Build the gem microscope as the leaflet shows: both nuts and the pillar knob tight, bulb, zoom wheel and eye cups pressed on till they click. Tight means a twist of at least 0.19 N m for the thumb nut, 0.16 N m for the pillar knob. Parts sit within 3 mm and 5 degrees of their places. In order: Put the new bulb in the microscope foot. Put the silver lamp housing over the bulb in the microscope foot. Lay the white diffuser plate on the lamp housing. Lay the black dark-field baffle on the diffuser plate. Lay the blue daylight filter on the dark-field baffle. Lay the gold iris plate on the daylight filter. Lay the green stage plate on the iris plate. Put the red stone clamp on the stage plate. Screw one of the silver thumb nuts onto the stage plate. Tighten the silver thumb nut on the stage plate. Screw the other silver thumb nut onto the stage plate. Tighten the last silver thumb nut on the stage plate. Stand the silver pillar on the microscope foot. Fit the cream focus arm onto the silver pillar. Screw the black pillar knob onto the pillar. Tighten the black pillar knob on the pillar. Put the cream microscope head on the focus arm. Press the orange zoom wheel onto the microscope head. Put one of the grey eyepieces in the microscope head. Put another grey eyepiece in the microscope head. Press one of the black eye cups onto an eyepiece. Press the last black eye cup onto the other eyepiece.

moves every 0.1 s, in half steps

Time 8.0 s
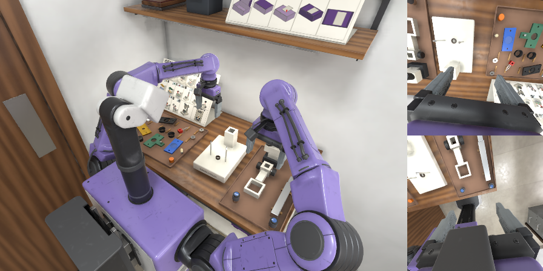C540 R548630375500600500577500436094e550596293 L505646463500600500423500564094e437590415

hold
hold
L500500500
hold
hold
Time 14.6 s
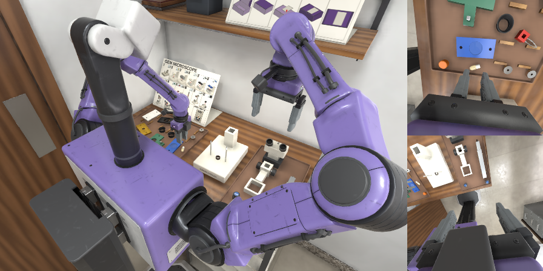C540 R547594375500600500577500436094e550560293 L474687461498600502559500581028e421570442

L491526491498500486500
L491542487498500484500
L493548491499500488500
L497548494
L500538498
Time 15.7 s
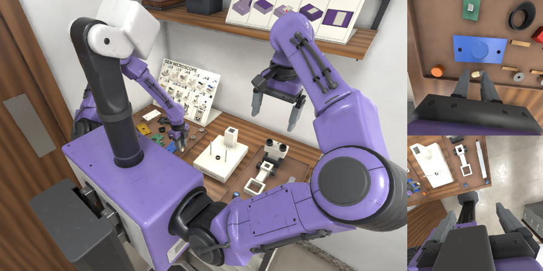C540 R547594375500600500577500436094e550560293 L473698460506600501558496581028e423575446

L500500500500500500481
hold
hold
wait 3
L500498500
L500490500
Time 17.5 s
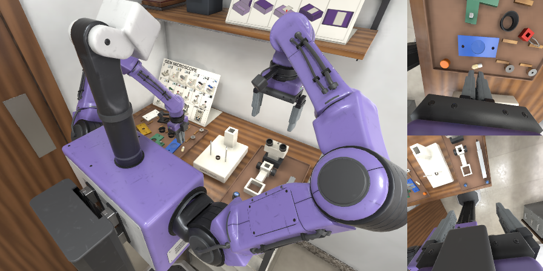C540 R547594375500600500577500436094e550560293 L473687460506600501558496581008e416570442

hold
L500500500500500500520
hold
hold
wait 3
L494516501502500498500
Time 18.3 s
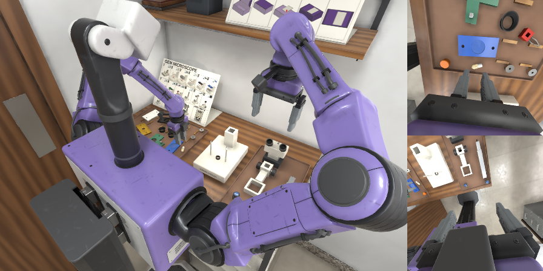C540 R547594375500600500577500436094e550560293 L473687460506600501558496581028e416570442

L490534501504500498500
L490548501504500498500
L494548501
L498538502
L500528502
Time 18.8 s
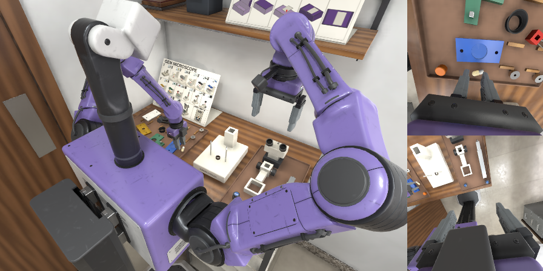C540 R548594375500600500577500436094e550560293 L471695460507600503558494581028e420572444

hold
hold
hold
hold
L500500500502498500481
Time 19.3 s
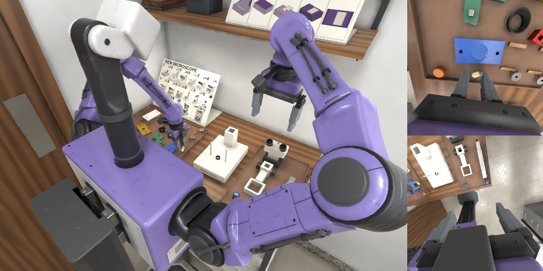C540 R547594375500600500577500436094e550560293 L471697460507600503558494581026e421573445

hold
hold
L500500498500500500500
hold
L500500500
L500498500
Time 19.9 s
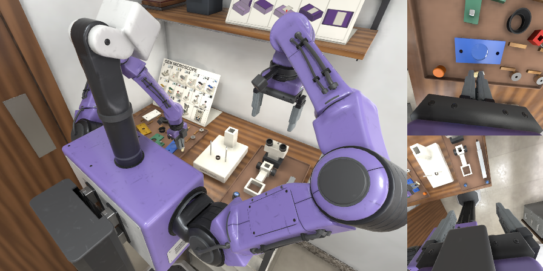C540 R547594375500600500577500436094e550560293 L471697460507600504558493581009e422573444

L500490500
L500480500
L500464500
L500452500
L500450500
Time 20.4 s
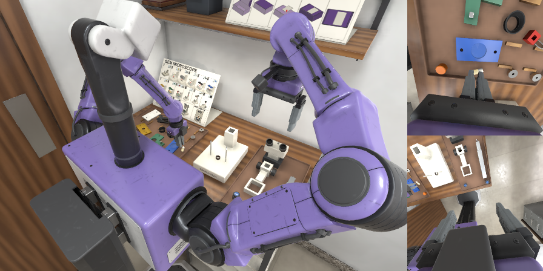C540 R548594375500600500577500436094e550560293 L471693460507600504558493581009e419570443

L500456500
L500468500
L500478500
hold
hold
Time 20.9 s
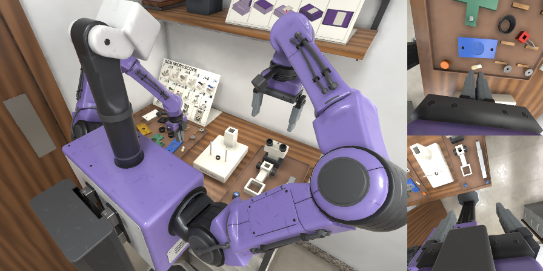C540 R547594375500600500577500436094e550560293 L472686460507600504558493581009e415568441

hold
hold
L500498500500500500519
hold
hold
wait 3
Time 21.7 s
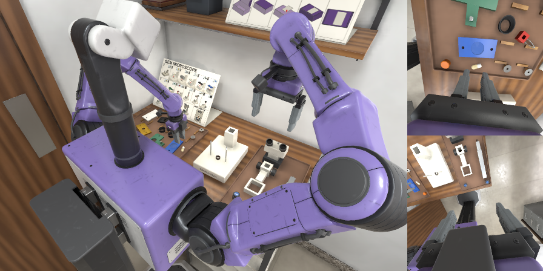C540 R547594375500600500577500436094e550560293 L472685460507600504558493581028e415568441

L494518501504500496500
L488534501505502493500e507506507
L488546501505502493500e517512510
L494546503e524516514
L500536502
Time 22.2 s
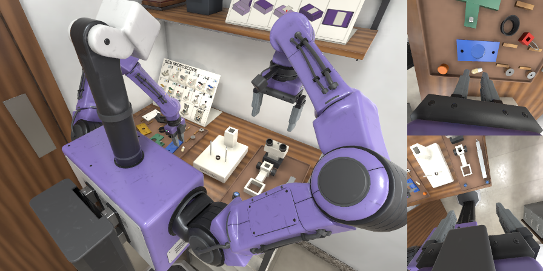C540 R547594375500600500577500436094e550560293 L470690460510599506558489581028e417569442

L502526502
hold
hold
L500502500
hold
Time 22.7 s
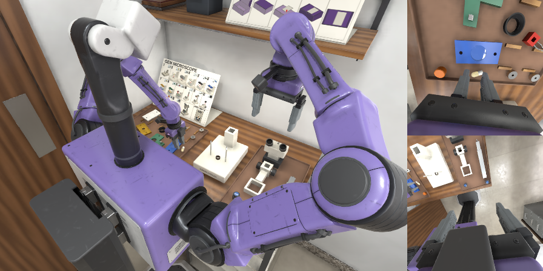C540 R548594375500600500577500436094e550560293 L470694460510599506558489581028e419571443

L500500500500500500481
hold
hold
hold
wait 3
L500492500
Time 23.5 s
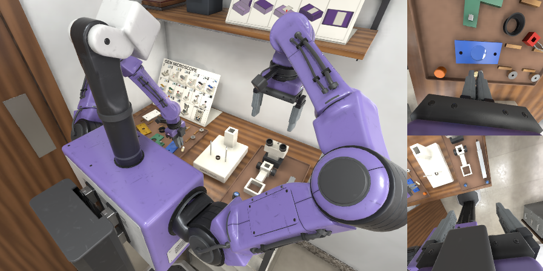C540 R547594375500600500577500436094e550560293 L470694460510599506558489581008e419571443

L500480500
L500462500
L500450500
L500450500
L500458498
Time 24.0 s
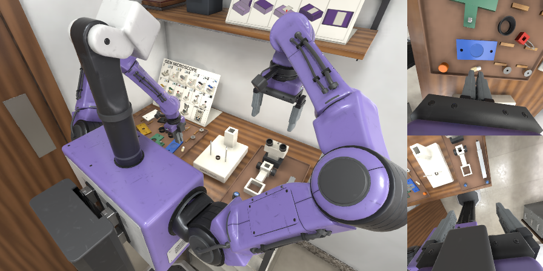C540 R547594375500600500577500436094e550560293 L470687461511599506558489581008e415568441

L500468500
L500478500
hold
hold
hold
hold
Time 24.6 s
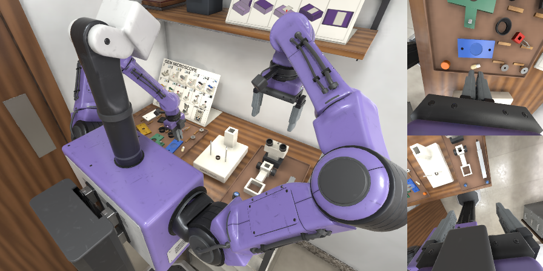C540 R547594375500600500577500436094e550560293 L470683460510599506558489581008e412566439

B496500499
B483500496
B468500492
B457500489
B454501488
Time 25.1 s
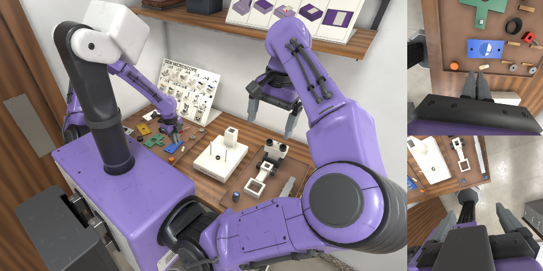C540 R544595368499600499576500435094e542560283 L467684455510599505559490580008e406566431

B460500489
B475500494
B491500502
B500500515
B502500533
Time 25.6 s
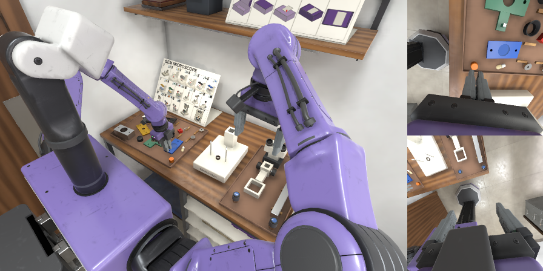C540 R534594355500600500575500434094e534560274 L459683442510599506560489579008e399566423

R498500504 L496500502 B501500550
B500500561
B499500567
L496500498500498500500 B499500567
L502502502 B500500561
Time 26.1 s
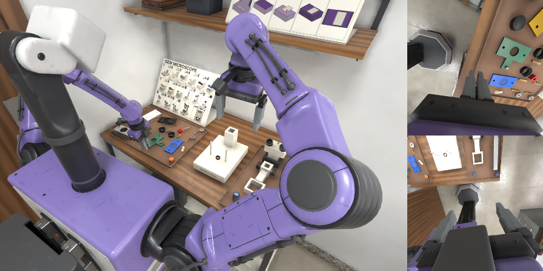C540 R522594375500600500588500452094e541560296 L430683445509599508542489590008e377566413

B501500549
L504500500500500500500 B501500533
B500500515
R499498494 L504498498 B504500494
B514500473
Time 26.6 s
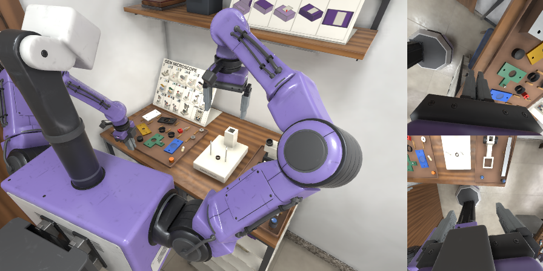C540 R516594384500600500592500461094e543560308 L418683444508599509532489594008e369566407

R508502499 B524499454
B530498443
L509504507 B531498440
B529499448
B522499461
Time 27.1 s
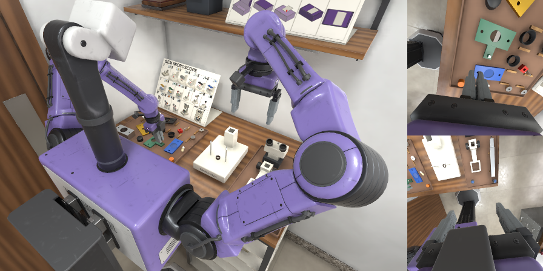C540 R536595381500600500583500444094e546560300 L451684459509599507549489586008e394566431

B511500478
hold
R490496497 L492498497
hold
hold
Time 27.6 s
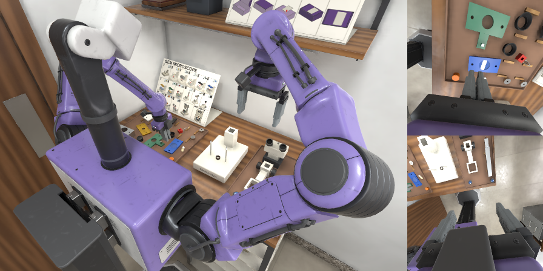C540 R538594379500600500581500441094e546560298 L456683459510599507552489584008e399566435

hold
L502500502
hold
hold
hold
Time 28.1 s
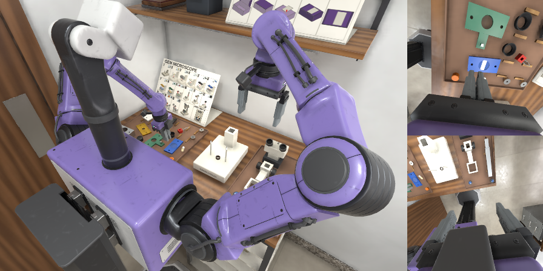C540 R538594379500600500581500441094e546560298 L456683460510599507552489584008e399566435

hold
hold
hold
hold
R482488502504498498460e500500500 L494480503
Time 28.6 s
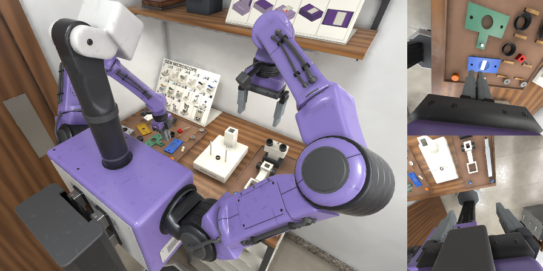C540 R538594379500600500581500441094e546560298 L456683460510599507552489584008e399566435

R462480506508496497460e502502504 L489458509
R429482514515492494460e513508511 L474430521498500502500
R400494523521488492460e526516519 L459410533496500504500
R379512531527484489500e534520535 L448396544495500507500
R372526540529482487500e536522552 L439394551495500507500
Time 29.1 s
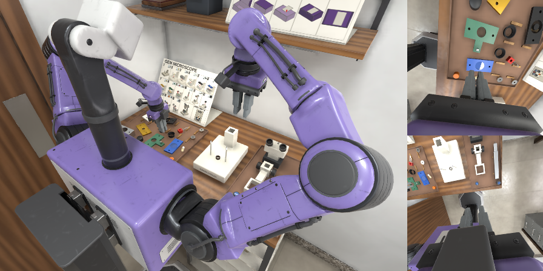C540 R525592382504599510584502446018e549561301 L451670464508599506552491585008e388564430

R372542548531482489500e527516561 L432398558493500509500
R379554555531482489500e511506565 L428406562493500509500
R388566560531484491500e497496567 L425420567493500511500
R396576566529484491500e487490570 L427438564493500511500
R405586571529484491500e482490574 L437462553
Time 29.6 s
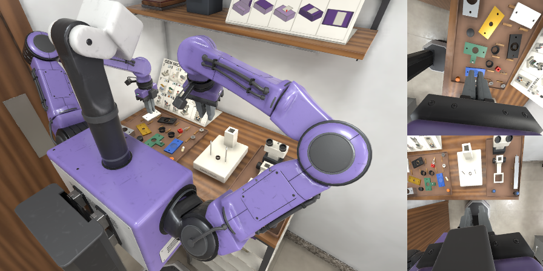C540 R501603393511595530590504456018e551562314 L437652476503600502553497585008e376564425

R415596574527482491500e476492579 L454486539497500506500
R426602576525484491500e473496585 L472502523
R434608578523484491500e470500590 L485508512
R442610577523486491500e464504592 L494508505
R448614578521486494500e460508595
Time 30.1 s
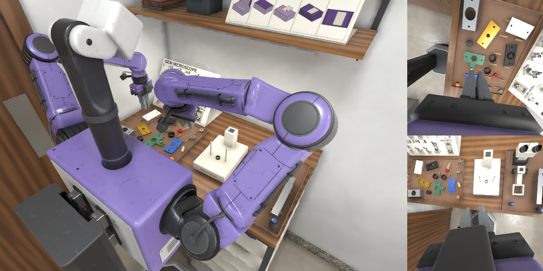C540 R487622408513588546594504466018e544561331 L431651481500600500553500585008e375566426

R454616577521488494500e458514597
R460618577519488494500e454522600 L500500500
R464620578519488494500e453532600
R470620578517488494500e452540598
R474620577517490494500e452550596
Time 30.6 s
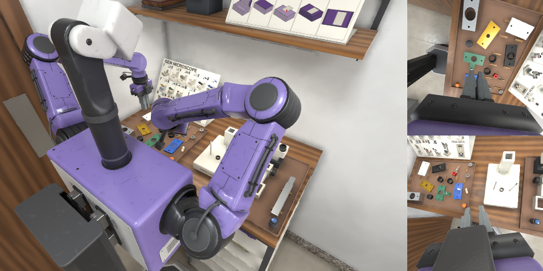C540 R478645423513580558596503473018e535565350 L431652481500600500553500585008e375566426

R478622577517490494500e452560594
R482622578517490494500e454570592
R484624578515490494500e455578587
R486624578515490494500e457586581
R486622576515490494500e460598575
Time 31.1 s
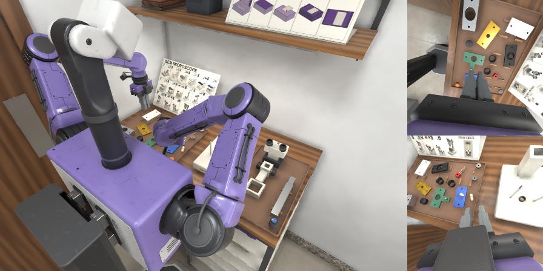C540 R474669439512574567598502480018e526578368 L431652481500600500553500585008e375566426

R488618574515492494500e483622566
R489610570513492495500e504642556
R494590557510494495500e512626539
R499568544e511604525
R501542530506498497500e509574513
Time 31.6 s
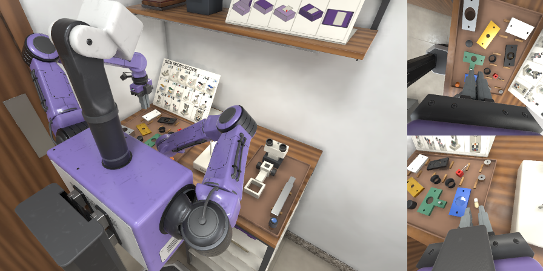C540 R472688451511568572599501484018e524602378 L431652481500600500553500585008e375566426

R502526520e513550505
Re510528501
hold
hold
R502502500
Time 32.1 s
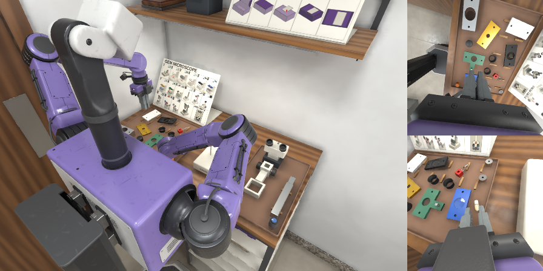C540 R472692454511567574599500485018e526608379 L431652481500600500553500585008e375566426

hold
hold
R503510510498500498500
R506522519
R507532529e496538504
R508534535e502556502 Le500500500
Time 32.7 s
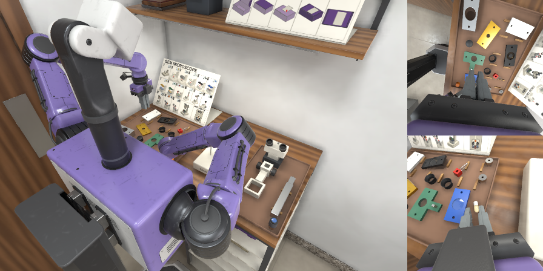C540 R473695457512567573599499485018e525610380 L431652481500600500553500585008e375566426

R507530531e504552502
R507524525
R506516515
R503512510
R501506506
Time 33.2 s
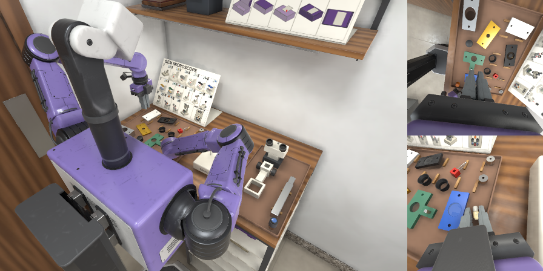C540 R474700461512567573599499485018e525618380 L431652481500600500553500585008e375566426

hold
hold
hold
R500500500500500500491
hold
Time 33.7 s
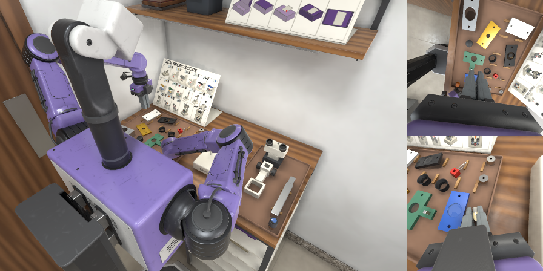C540 R474700462512567573599499485012e524618380 L431652481500600500553500585008e375566426

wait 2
R500500500500500500496
hold
R500494500
R500486500
R500472500
R500456500
R500450500
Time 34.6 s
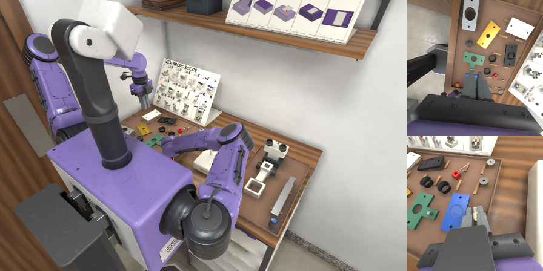C540 R473697462512567573599499485012e525616380 L431652481500600500553500585008e375566426

R502450500
R500462498
R502472500
R500484500
hold
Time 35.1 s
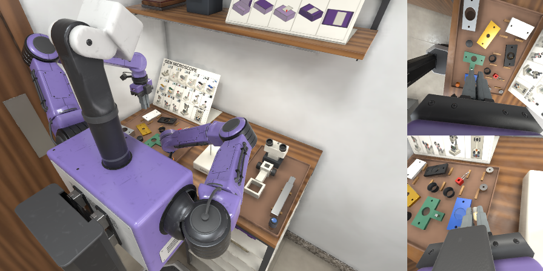C540 R474689462512567573599499485012e526611379 L431652481500600500553500585008e375566426

R500496500
hold
hold
R506488485493488489500
R513480470483474478500e519462488
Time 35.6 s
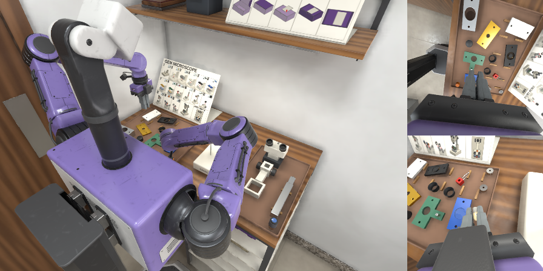C540 R474688461512568572599497487012e526610379 L431652481500600500553500585008e375566426

R523480451472458463500e522446483
R530486440465448452500e524442479
R537494434458440444500e518444480
R541500433456436442500
R543500437453436441500
